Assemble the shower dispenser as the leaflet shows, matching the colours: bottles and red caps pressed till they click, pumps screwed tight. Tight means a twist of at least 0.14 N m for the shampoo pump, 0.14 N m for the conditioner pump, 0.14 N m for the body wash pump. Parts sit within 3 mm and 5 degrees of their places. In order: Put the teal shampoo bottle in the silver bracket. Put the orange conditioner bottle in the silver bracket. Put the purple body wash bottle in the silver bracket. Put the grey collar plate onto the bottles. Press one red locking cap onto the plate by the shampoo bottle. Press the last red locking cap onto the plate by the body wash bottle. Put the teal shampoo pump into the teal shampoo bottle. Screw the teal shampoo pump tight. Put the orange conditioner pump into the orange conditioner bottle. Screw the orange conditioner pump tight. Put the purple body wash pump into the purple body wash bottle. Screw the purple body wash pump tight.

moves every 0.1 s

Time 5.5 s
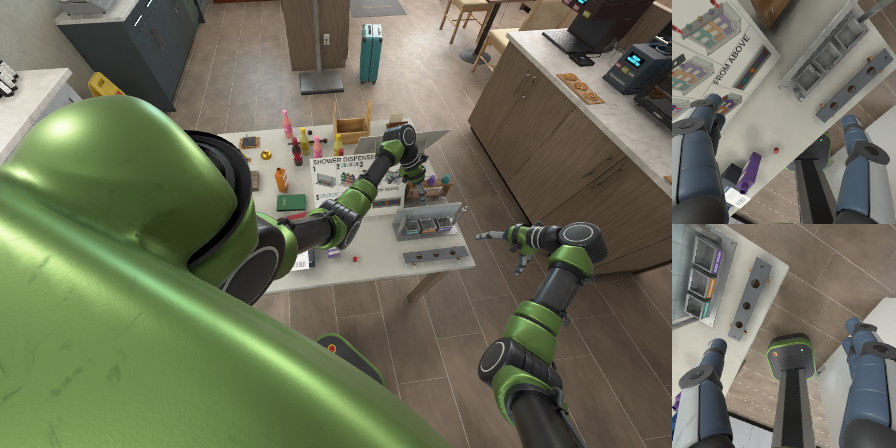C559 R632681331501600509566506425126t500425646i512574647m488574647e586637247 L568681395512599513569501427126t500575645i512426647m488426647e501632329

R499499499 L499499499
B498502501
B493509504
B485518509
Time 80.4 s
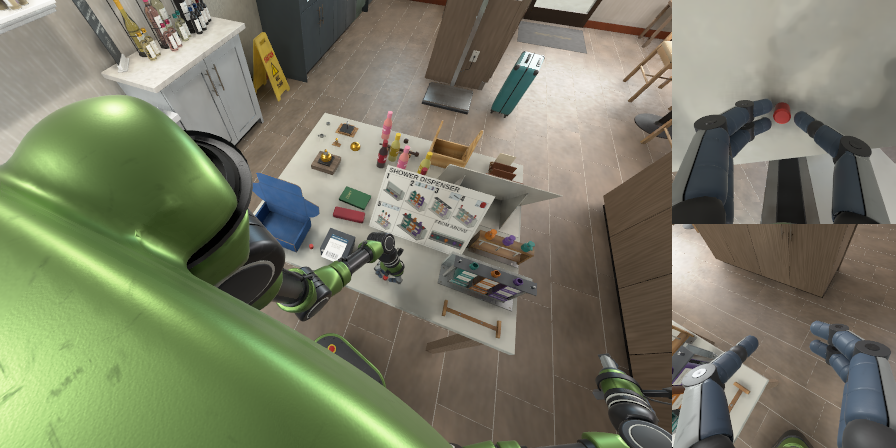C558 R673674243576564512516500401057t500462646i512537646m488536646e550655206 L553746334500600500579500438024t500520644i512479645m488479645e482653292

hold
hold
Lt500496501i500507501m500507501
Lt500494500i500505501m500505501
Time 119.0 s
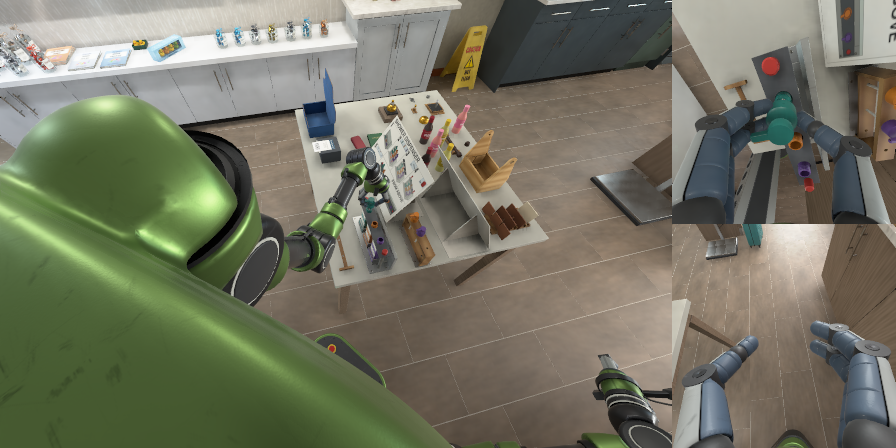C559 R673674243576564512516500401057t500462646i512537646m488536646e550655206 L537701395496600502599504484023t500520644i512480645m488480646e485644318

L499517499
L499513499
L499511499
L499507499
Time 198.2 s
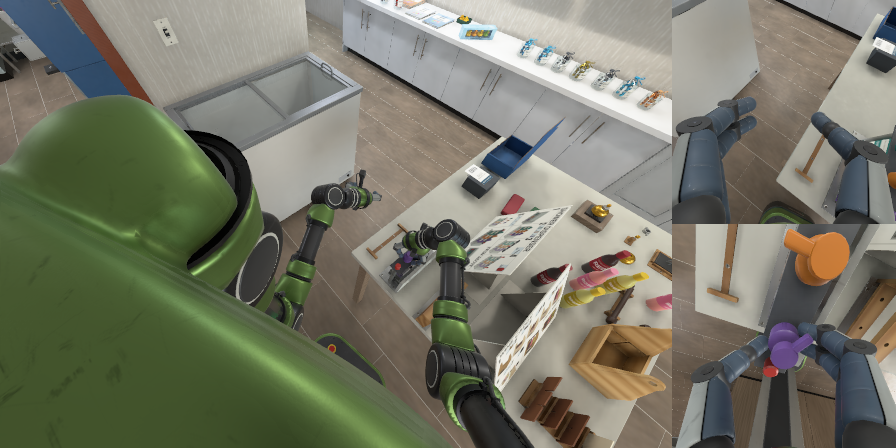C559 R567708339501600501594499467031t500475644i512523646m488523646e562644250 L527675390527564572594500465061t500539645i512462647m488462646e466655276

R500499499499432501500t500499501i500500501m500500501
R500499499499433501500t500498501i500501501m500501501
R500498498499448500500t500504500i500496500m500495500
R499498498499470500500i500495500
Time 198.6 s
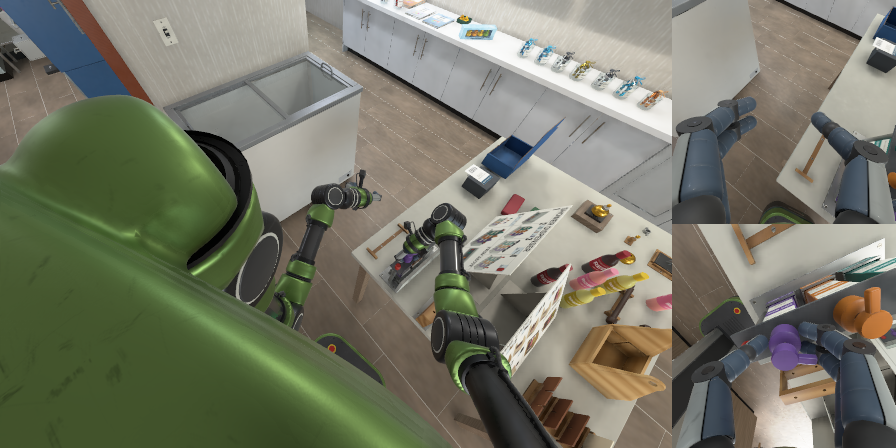C559 R567708339500600501590500543033t500474645i512524646m488524647e564634264 L527675390527564572594500465061t500539645i512462647m488462646e466655276

Ri500496500m500496500
R500499498500499500500i500499500
R500499498500516500500t500509497i500493497m500492497
R500499499500539500500t500516494i500487495m500487495
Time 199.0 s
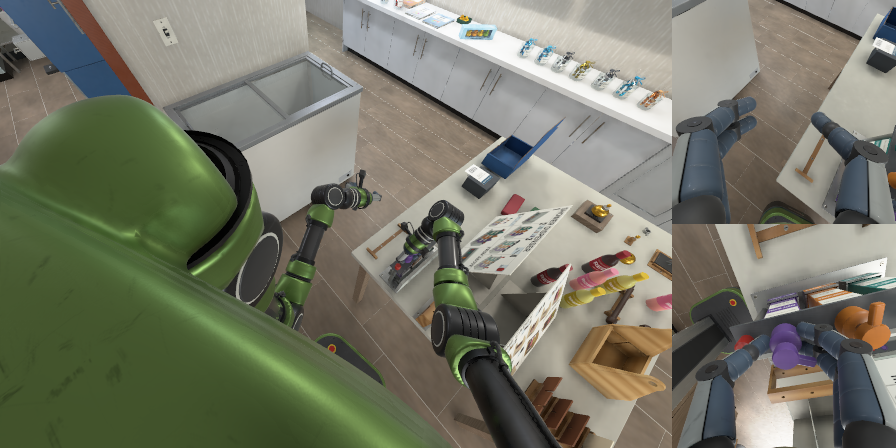C559 R567707339500600500588500548026t500478645i512521646m488521647e564633265 L527675390527564572594500465061t500539645i512462647m488462646e466655276

R500500499500557500500m500487495
R500499499500565500500t500510497i500491498m500490497
R500499498500568500500t500510497
R500499498501568500500t500513496i500489497m500489497
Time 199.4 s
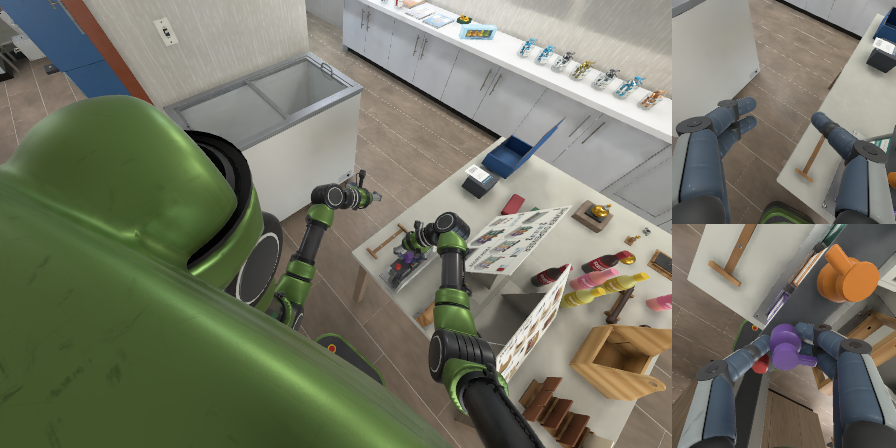C559 R567708339501600499597499477024t500479644i512520646m488519646e562642252 L527675390527564572594500465061t500539645i512462647m488462646e466655276

R500499498501569500500t500515494i500488496m500488496
R500499498501568500500
R500499498501568500500t500514495i500489497
R500499498501566499500i500490497m500489497
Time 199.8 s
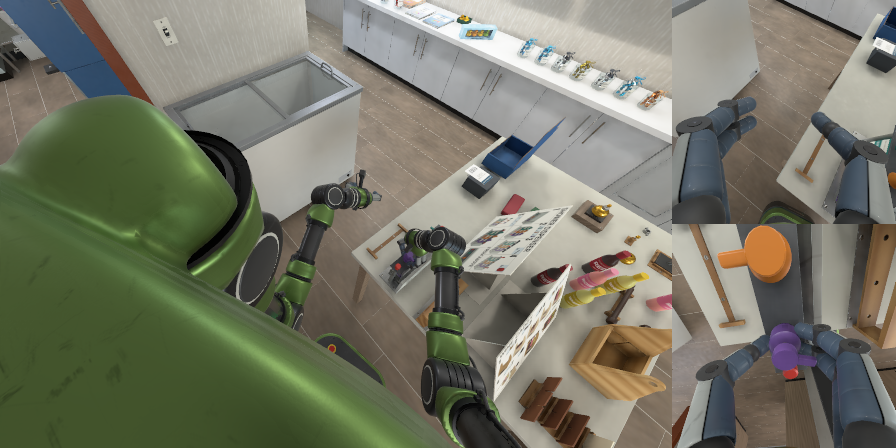C559 R567708339500600499549499413023t500479644i512519646m488519646e558648240 L527675390527564572594500465061t500539645i512462647m488462646e466655276

R500499499502552499500
R500499499502530499500
Rt500513496m500490497
Ri500491497
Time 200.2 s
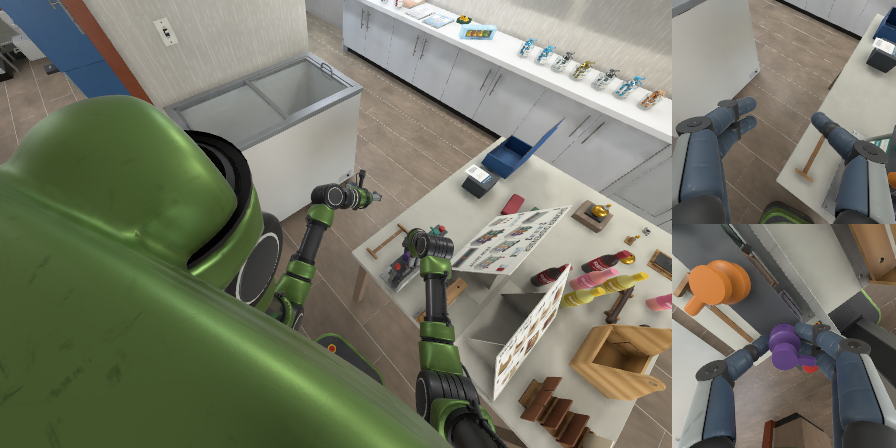C559 R567708340499600500505500400023t500479644i512519646m488519646e555650236 L527675390527564572594500465061t500539645i512462647m488462646e466655276

Rt500512496m500491497
Rt500507498i500495499m500495498
Rt500503499i500498499m500497499
Rt500499500i500499500m500499500
R500499498t500499500i500501500m500501500
Rt500498500i500503500m500503500
R500499498500486500500t500497500i500504500m500504500
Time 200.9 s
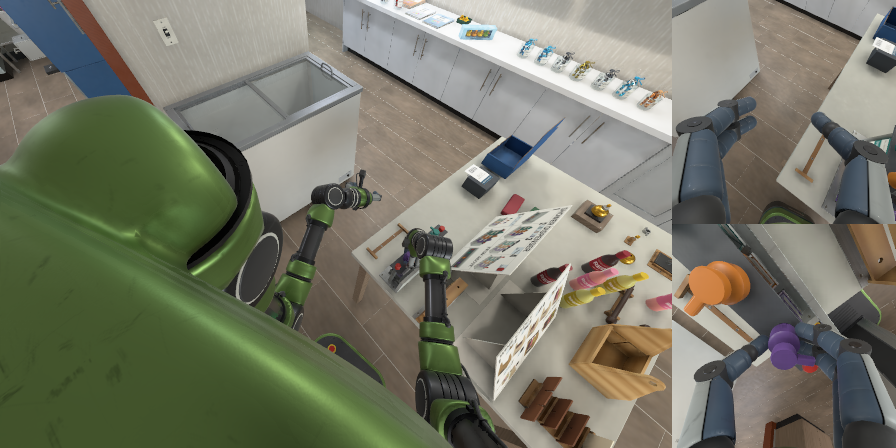C559 R567708340500600500505500400028t500476645i512521646m488520647e555650236 L527675390527564572594500465061t500539645i512462647m488462646e466655276

R500499498499465500500t500497500i500504500m500504500
R500499499500447500500t500497500
R500499499500437501500
R500499499501433501500t500499500i500502500m500503500
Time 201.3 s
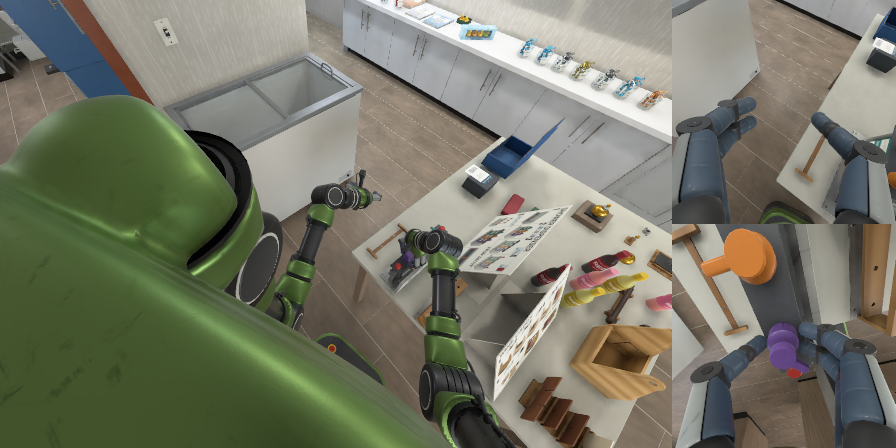C559 R567708339501600499554499416035t500473645i512525646m488524647e558648240 L527675390527564572594500465061t500539645i512462647m488462646e466655276

R500499499501432501500i500502500
R500498499500432501500
R499499499500432501500
R500498499499432501500i500499500m500498500
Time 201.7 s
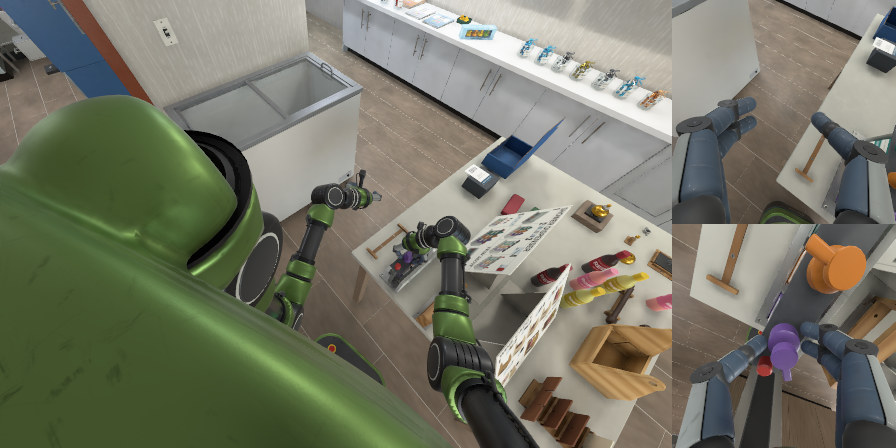C559 R567708339501600501599499483037t500472645i512526647m488527647e562642253 L527675390527564572594500465061t500539645i512462647m488462646e466655276

R500499498499432501500t500506499i500495499m500494499
R500498498499444500500t500504501i500495500m500495500
R499498497499466500500m500495500
R500498497499486500500t500503501i500496501
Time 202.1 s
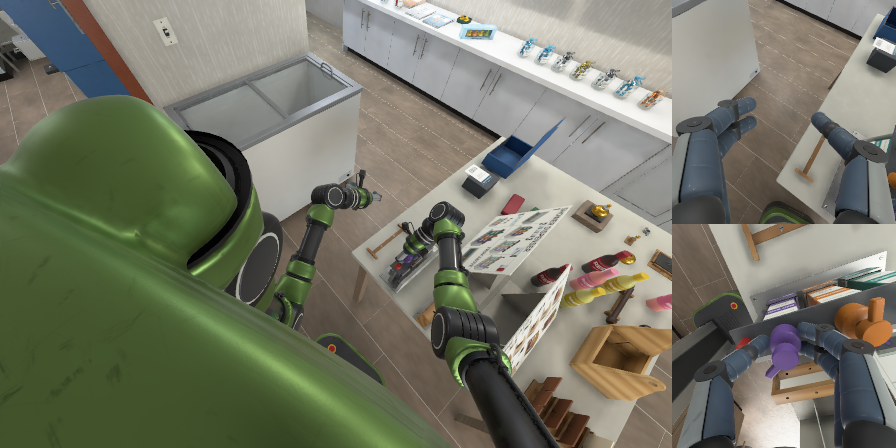C559 R567708339500600501587500549029t500476645i512522646m488522647e564633265 L527675390527564572594500465061t500539645i512462647m488462646e466655276

Rt500505498i500496499m500495499
R500499498500512500500t500514495i500489497m500489497
R500500499500534500500
R500499499500554500500t500512496i500489497m500489497
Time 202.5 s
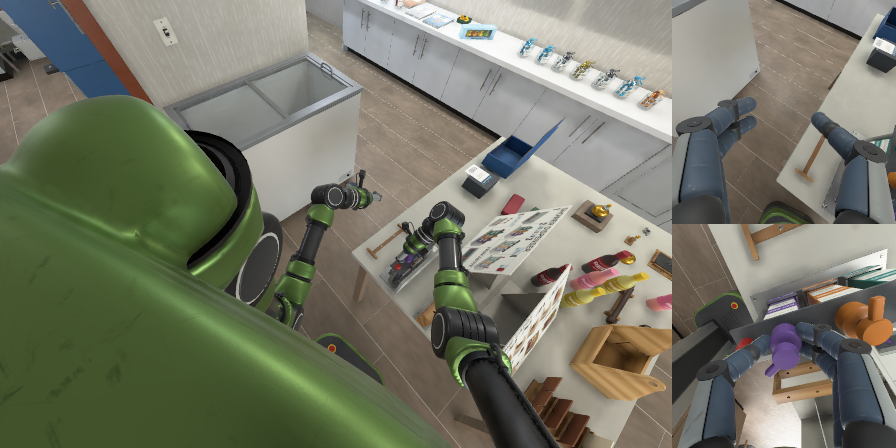C559 R567708339500600500592500539024t500479644i512520646m488520646e564634263 L527675390527564572594500465061t500539645i512462647m488462646e466655276

R500499499500564500500
R500499499500567500500i500491497
R500499499501568500500t500511496m500491497
R500499499501569500500t500510497i500492497m500492497
